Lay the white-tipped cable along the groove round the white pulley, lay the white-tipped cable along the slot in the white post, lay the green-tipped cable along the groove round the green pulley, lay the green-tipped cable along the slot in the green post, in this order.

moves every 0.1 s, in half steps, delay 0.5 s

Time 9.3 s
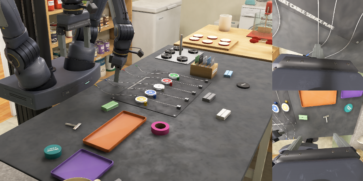C525 R450583510500600500447500415110e377523539 L480642582484599503483500402000e471528632

L520488433498464496500
L523488436498464496500
L530488437498462496500
L532490441497464495500
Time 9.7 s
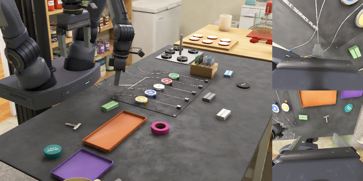C525 R450583510500600500447500415110e377523539 L481640566485599499510500401000e469530623

L537492445498464493500
L540494447498464493500
L544496451498464496500
L546496455498464496500
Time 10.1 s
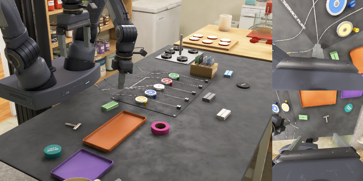C525 R450583510500600500447500415110e377523539 L487637553490599495537499407000e467534614

L549496461498464496500
L552496463495464496500
L553498469495464496500
L555496473497464497500
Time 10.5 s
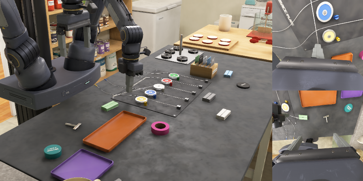C525 R450583510500600500447500415110e377523539 L496637542497600494561497421000e466539605

L558496478496464499500
L560496482493464499500
L560496488493464499500
L559494492493462499500
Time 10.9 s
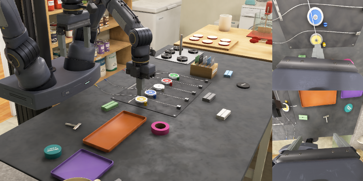C525 R450583510500600500447500415110e377523539 L508637535501600495580496440000e467546598

L559494498491462498500
L558492502491464498500
L556488508493464499500
L555486513493464499500
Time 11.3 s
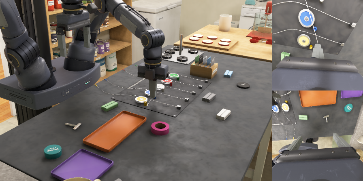C525 R450583510500600500447500415110e377523538 L521637532504600496593495464000e472554594

L551480517493466499500
L546472523494466498500
L542468525493468496500
L538472527493470496500
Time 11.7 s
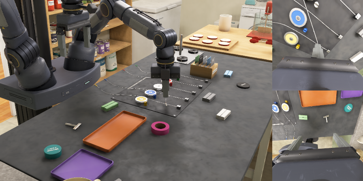C525 R450583510500600500447500415110e377523538 L533637534505600495599494492000e478560593

L538480527494472498500
L539488531494474498500
L543496539495478496500
L545504546495482496500
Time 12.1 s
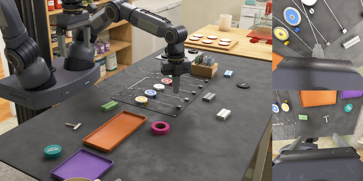C525 R450583510500600500447500415110e377523538 L543634539506600495598495518000e483562595

L540520537498490496500
L534534521
L520538496
L506534474
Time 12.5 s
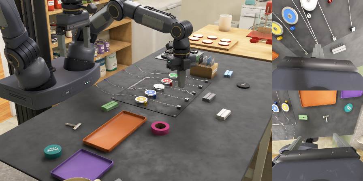C525 R450583510500600500447500415110e377523538 L549632546506600494592497539000e486561598

L497526463497502495500
L494520461
L498508475495500496500
hold
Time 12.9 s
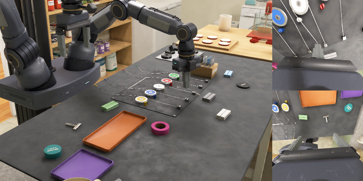C525 R450583510500600500447500415110e377523538 L556637554506600495588497547000e489562601

L504496498
L499496502
L499496502
hold
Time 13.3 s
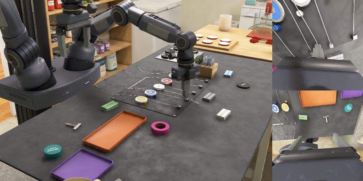C525 R450583510500600500447500415110e377523538 L554644548506600495588497547000e489567597

hold
hold
L502498501500502497518
hold
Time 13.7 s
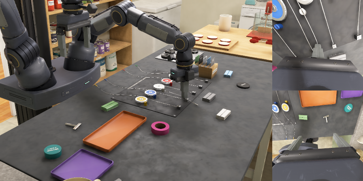C525 R450583510500600500447500415110e377523538 L553644547507600494588497547000e488566597

hold
hold
hold
hold
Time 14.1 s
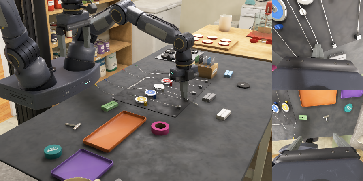C525 R450583510500600500447500415110e377523538 L553644547507599493588497547000e488565597

L500494503
L498478506500502500500
L494458513500508500500
L483442533503532500500
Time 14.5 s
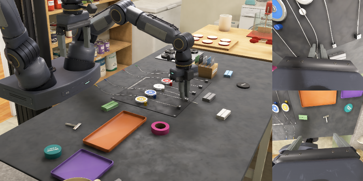C525 R450583510500600500447500415110e377523539 L553644547508599493588496546018e488565597

L472438552505560497500
L463444568508582497500
L458454580508594497500
L456464586510602498500
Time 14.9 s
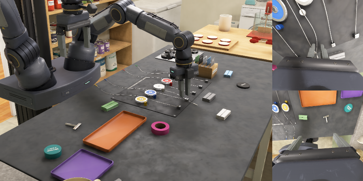C525 R450583510500600500447500415110e377523539 L553641547508599493589496545018e488564597

L457474584510604498500
L458482580510604498500
L458486580510606498500
L459490578507606498500
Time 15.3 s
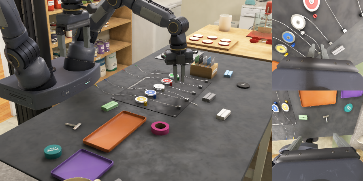C525 R450583510500600500447500415110e377523539 L547630559507600494600493499018e483550606

L459494578506606500500
L461498577507604501500
L459502578508604499500
L458506580506606500500
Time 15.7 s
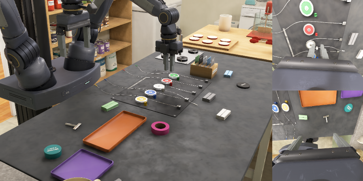C525 R450583510500600500447500415110e377523538 L538625576505600495571493430018e479536623

L456510583506606500500
L454516587504606501500
L453524589506602502500
L452536590504594501500
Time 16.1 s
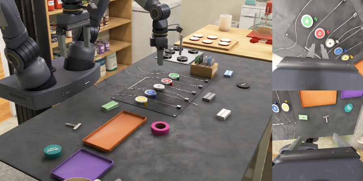C525 R450583510500600500447500415110e377523538 L529624592503600497500497400018e477529640

L450548589503582503500
L462556570502548501500
L473560550
L485548527
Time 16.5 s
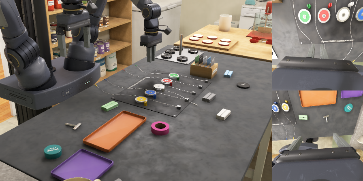C525 R450583510500600500447500415110e377523538 L520627610502600498430500429018e472526656

L494534510500500500500
L497518503
hold
hold
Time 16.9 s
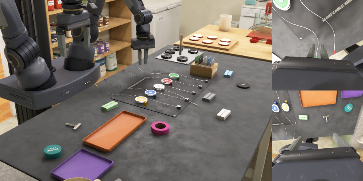C525 R450583510500600500447500415110e377523538 L511638627500600499405500470018e469525665

hold
L499498502
hold
hold
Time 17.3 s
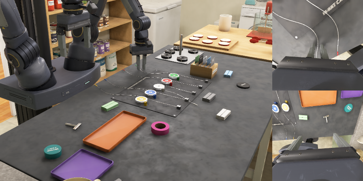C525 R450583510500600500447500415110e377523538 L510644629500600499405500470018e472526664

L499498502
hold
L499498502
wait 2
L497502500
L498504499
L500506497
L500506497
L498506499
L497504500
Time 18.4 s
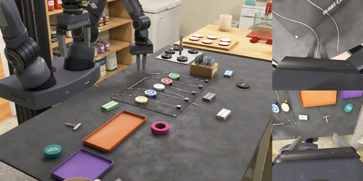C525 R450583510500600500447500415110e377523538 L510644629500600500405500470018e472526664

L497504500
hold
L499498502
hold
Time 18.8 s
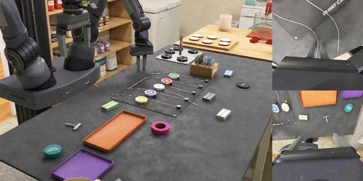C525 R450583510500600500447500415110e377523538 L510645629500600500405500470018e473526663

hold
hold
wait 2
L499500502500502500482
hold
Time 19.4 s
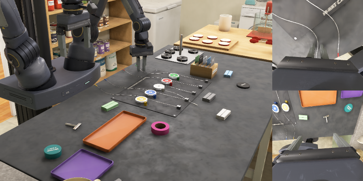C525 R450583510500600500447500415110e377523538 L510646629500600500405500470018e473527663

hold
hold
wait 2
L499498502500498500500
L501492508502490501500
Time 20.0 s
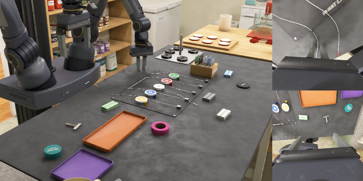C525 R450583510500600500447500415110e377523538 L510646629500600500404500471012e473527663

L501486517505482504500
L503486524506474505500
L505490525506468505500
L503494524506466505500
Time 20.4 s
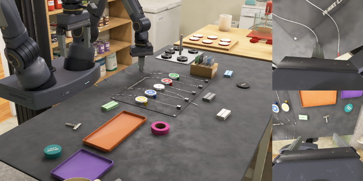C525 R450583510500600500447500415110e377523538 L510646629500600500404500471000e473527663

L502496523508466506500
L502496523508466506500
L501498524508466506500
L499498526509468505500
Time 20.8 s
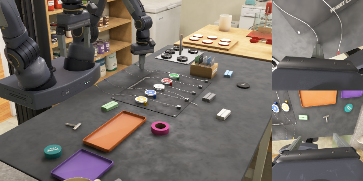C525 R450583510500600500447500415110e377523538 L511644632497600503410499456000e472526664

L499498526509472505500
L495498522506478502500
L491500516504482501500
L492500509503490500500
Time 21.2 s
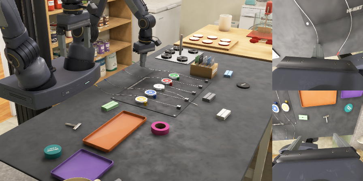C525 R450583510500600500447500415110e377523538 L511643637491599506424498435000e473526663

hold
hold
hold
L477500481502492501500
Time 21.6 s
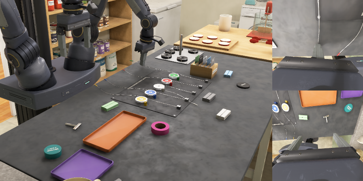C525 R450583510500600500447500415110e377523538 L511643642487599509439499421000e473527663

L461500456502484504500
L456500441502476504500
L456500434500468503500
L462498431500464500500
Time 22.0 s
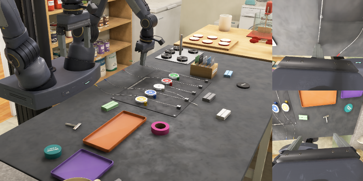C525 R450583510500600500447500415110e377523538 L511643642487599509441500419000e473527663

L467498427502462501500
L474496425500462503500
L480494425499464502500
L485488422499464502500
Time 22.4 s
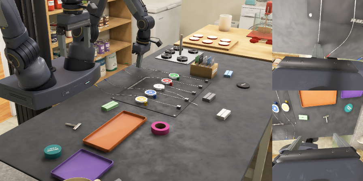C525 R450583510500600500447500415110e377523538 L505643632485599508453500412000e473526660

L491486424499464502500
L498486425499462502500
L504488427498462499500
L508488428500464497500
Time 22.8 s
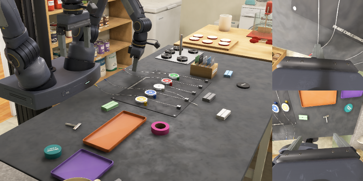C525 R450583510500600500447500415110e377523538 L500642617484599504480501402000e473526654

L516488429498464496500
L521488432498464496500
L526488433498464496500
L529488438500464494500
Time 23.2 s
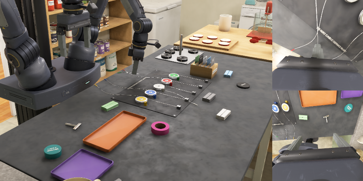C525 R450583510500600500447500415110e377523538 L501640601484599499507500400000e474527646

L535490440500464494500
L538494443500464494500
L543496447500464494500
L543496453500464494500
